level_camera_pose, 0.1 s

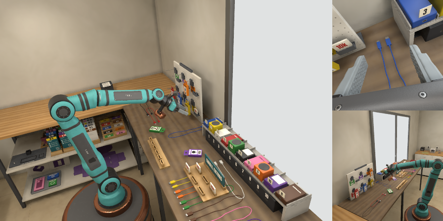R 42 781 1391, 77 62 11, 14 0 -99, 66. Camera 1759, -5 48 88, 99 11 0
R510695598577562511514500401066

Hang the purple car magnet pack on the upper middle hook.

R511706578562579498497499400066
